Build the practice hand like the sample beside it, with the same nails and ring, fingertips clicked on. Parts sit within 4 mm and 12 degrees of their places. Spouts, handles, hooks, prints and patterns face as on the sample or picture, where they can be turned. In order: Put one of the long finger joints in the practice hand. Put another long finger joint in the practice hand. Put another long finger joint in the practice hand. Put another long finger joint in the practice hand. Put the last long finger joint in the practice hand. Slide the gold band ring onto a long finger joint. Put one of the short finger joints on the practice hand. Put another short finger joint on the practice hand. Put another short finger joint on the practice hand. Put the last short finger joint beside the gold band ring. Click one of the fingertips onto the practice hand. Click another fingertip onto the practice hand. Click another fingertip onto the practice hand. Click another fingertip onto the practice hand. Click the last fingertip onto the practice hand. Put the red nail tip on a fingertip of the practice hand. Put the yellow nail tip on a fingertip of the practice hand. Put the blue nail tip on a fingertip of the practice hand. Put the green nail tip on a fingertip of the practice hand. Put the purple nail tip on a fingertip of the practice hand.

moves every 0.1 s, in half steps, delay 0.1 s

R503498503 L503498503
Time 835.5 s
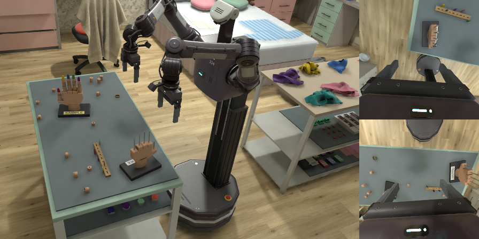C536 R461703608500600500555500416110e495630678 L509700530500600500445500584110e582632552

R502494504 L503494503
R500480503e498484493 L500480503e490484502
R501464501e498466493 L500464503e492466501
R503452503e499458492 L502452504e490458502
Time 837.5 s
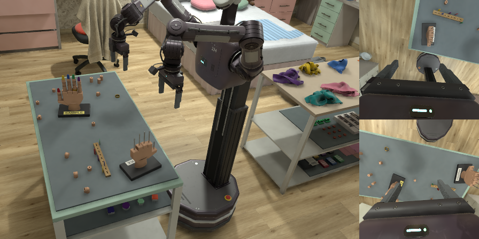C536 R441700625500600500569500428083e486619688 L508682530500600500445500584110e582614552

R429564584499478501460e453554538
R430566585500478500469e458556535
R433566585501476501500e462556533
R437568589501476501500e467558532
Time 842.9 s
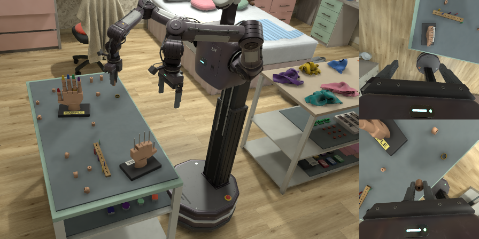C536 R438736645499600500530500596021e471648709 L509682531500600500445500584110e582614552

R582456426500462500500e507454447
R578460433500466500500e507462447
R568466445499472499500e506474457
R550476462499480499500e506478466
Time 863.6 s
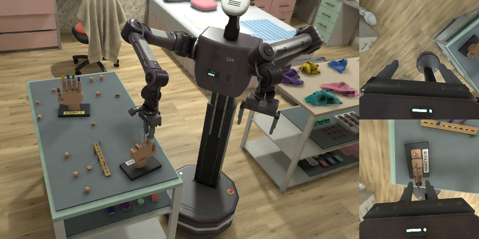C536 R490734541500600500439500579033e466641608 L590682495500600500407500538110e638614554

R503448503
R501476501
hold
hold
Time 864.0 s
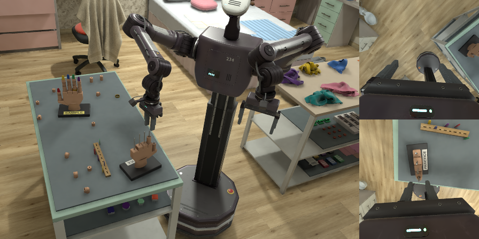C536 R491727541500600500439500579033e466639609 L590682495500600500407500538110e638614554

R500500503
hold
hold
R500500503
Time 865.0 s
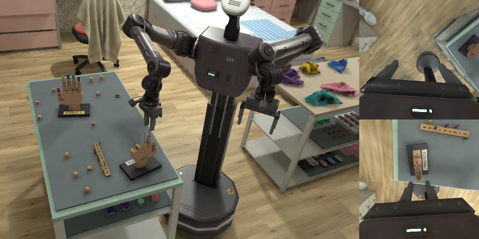C536 R490727541500600500439500579033e466639610 L590682495500600500407500538110e638614554

B497487481
B496479470
B495472461
B493466452
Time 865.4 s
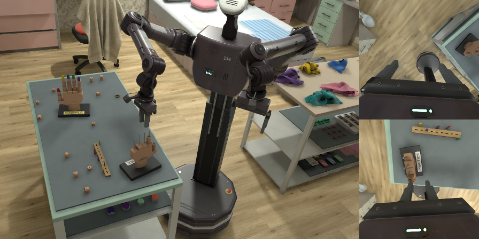C536 R479727551499600500444500583033e456639625 L575682498500600500410500544110e623614555

B491461445
B490457438
B490453433
B489450428
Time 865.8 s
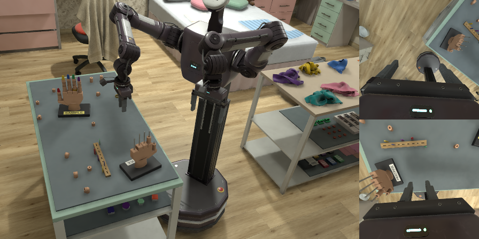C536 R449727582500600500460500592033e440639660 L534682513500600500420500559110e591614560

B488447425
B487446422
B487446421
B487446422
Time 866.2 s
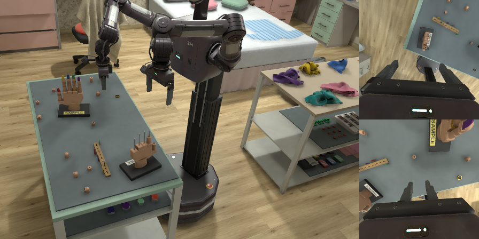C536 R420727630500600500483500598033e430639709 L486682543500600500436500577110e552614575

B487447425
B488450428
B489454433
B490457439
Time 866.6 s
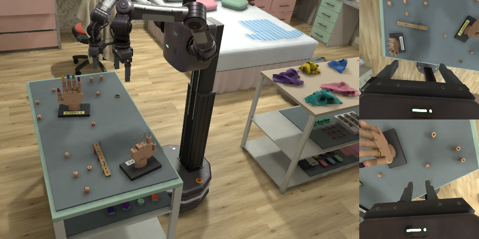C536 R403727683500600500506500600033e431639756 L448682583500600500455501589110e521614598

B492462445
B494467453
B495474462
B496480472
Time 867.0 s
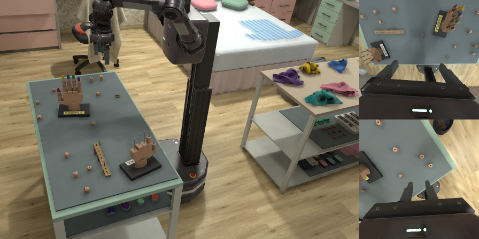C536 R399727721500600500522500598033e437639785 L427682615500600500470501595110e502614617

B497487481
B499493491
hold
hold
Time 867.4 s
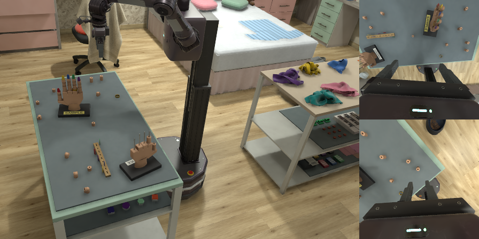C536 R400727733500600500526500596033e439639793 L422682625500600500475500597110e499614622

hold
hold
R503498505
hold
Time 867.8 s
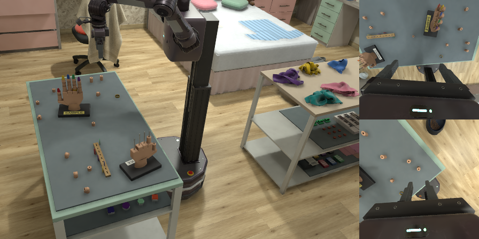C536 R399727732500600500526500596033e439639793 L422682624500600500474500597110e499614622

hold
hold
hold
R491530492
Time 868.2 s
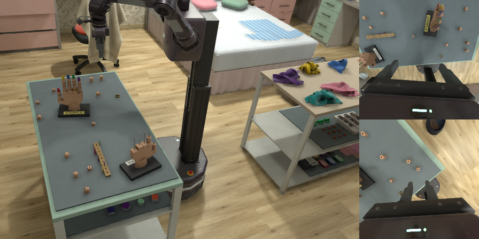C536 R399727732500600500526500596033e440639793 L422682625500600500474500597110e499614622

R482564484500500500505
R475588480
R469596475
R467600474
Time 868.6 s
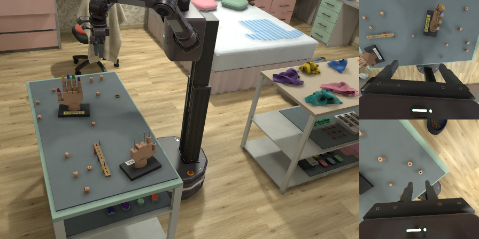C536 R395742728500600500526500596037e433648785 L422682625500600500474500597110e499614622

R470600473e474554442
R473592476e478558443
R476580479e483566456
R484562485e489556467
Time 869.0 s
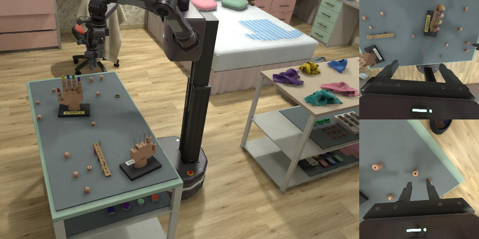C536 R388764723500600500526499597038e428661774 L422682624500600500474500597110e499614622

R490542494e494540476
R497520497e496522489
Re498506493
R503498503
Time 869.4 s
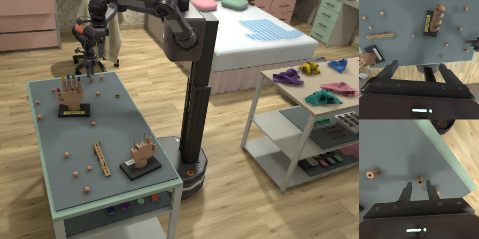C536 R385772721500600500526500596038e428666772 L422682624500600500474500597110e499614622

hold
R501502501
R502518504
R503532505
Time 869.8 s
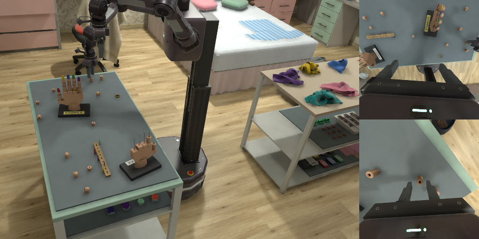C536 R385773721500600500526500596038e428666771 L422682624500600500474500597110e499614622

R503534503
R503526503500500500462
R504514501
hold
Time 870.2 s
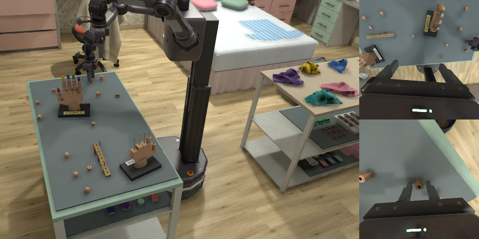C536 R386780722500600500526500596038e427670770 L422682624500600500474500597110e499614622

hold
hold
hold
R503492500
R511464494500498500500
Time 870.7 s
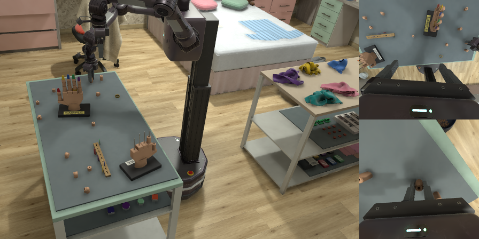C536 R386780721500600500526500596021e427670770 L422682624500600500474500597110e499614622

R522432482500496500500
R539412465500490500500
R555404450500486500500
R562400440500486500500e509442478
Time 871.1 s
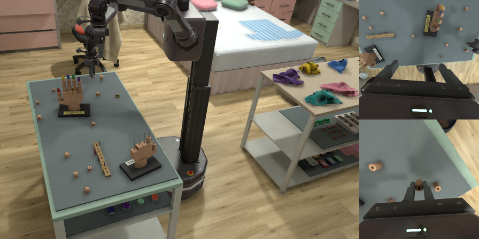C536 R392765715500600500521500598021e428660772 L422682625500600500474500597110e499614622

R563400438501486499500
R562400440501484499500
R560400441500484500500
R558406447500486500500e523436462
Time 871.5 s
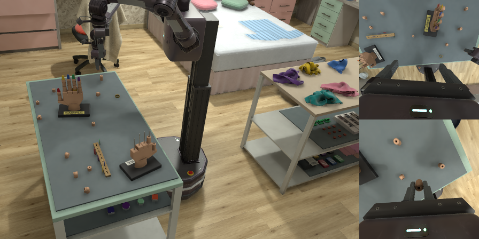C536 R405742702499600500509500600021e431647767 L422682624500600500474500597110e499614622

R554414451501488499500e527436457
R543432461501490499500e526450464
R530454473499492499500e523462475
R513476488499496499500e513478485
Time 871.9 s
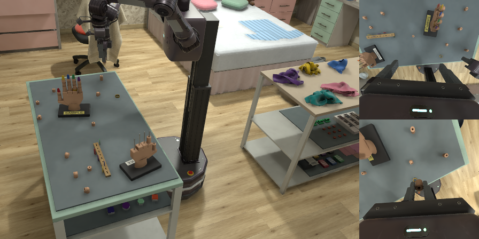C536 R415725691499600501501499600021e437634760 L423682624500600500475500597110e499614622

hold
R502500504
hold
hold
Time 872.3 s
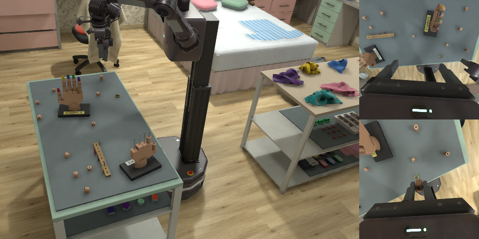C536 R416724690500600500500500600021e438634760 L422682624500600500474500597110e499614622

B501504504
B503512512
B505521522
B507529530
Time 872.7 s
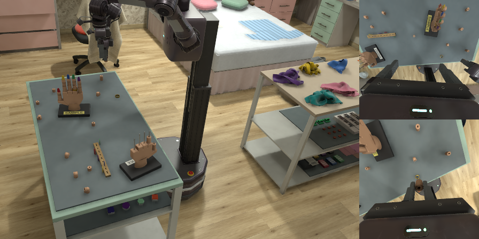C536 R417724686500600499497501600021e436634752 L425682620500600499472501596110e502614616

B509536537
B510543544
B511548550
B512552554
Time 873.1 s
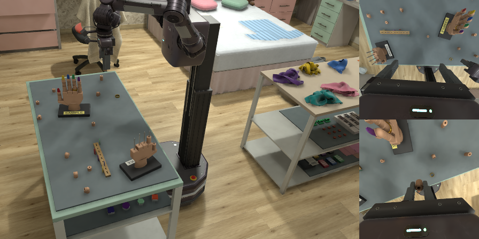C536 R422724652500600500485500599021e434634719 L438682588500600500460500592110e517614593

B512556558
B512559561
B513560562
B513560562
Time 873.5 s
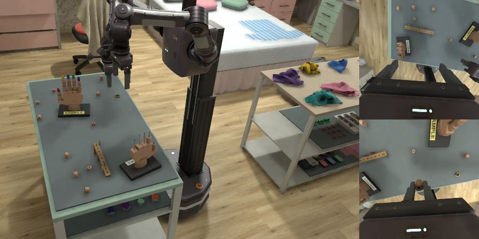C536 R438724608500600500467500594021e437633674 L466682547500600500444500583110e543614566

B513558561
R502498504 B512555558
B511552554
B510548549
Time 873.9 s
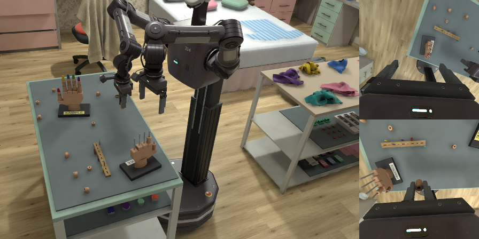C536 R463724565500600500450499587021e449633632 L501682511500600500430500571110e572614545

B510542543
B509535536
B507527529
B505519521
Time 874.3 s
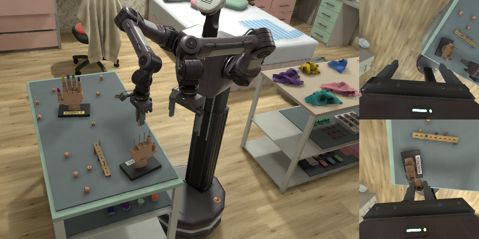C536 R484724539500600500440499580021e460633607 L529682490500600500422500562110e592614534

B503511512
hold
hold
hold
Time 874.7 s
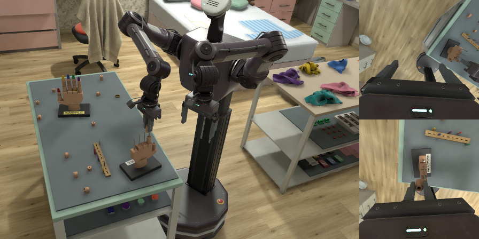C536 R489724534500600500437500578021e462633602 L535682486500600500420500560110e596614532

hold
hold
hold
hold
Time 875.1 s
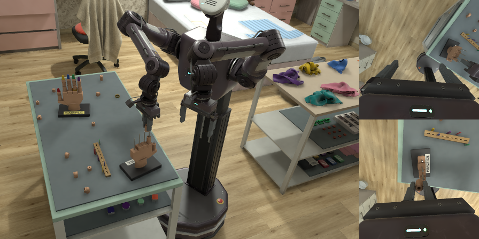C536 R489724534500600500437500578021e463634602 L535682486500600500420500560110e596614532

hold
hold
hold
R487500515
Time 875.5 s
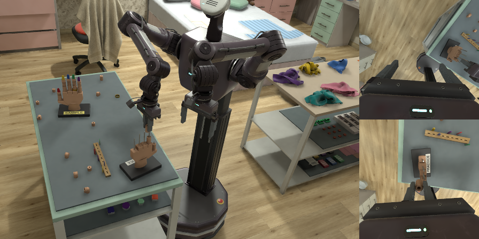C536 R489724534500600500437500578021e463634602 L535682486500600500420500560110e596614532

R479500524500502500500
R483502519
R492506509
R499518504
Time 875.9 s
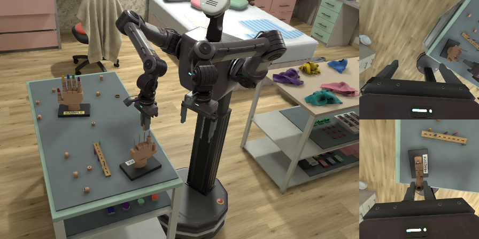C536 R486724537500600500438500578021e460634605 L535682486500600500420500560110e596614532

R501532501
R501546501
R499554504
R499556504
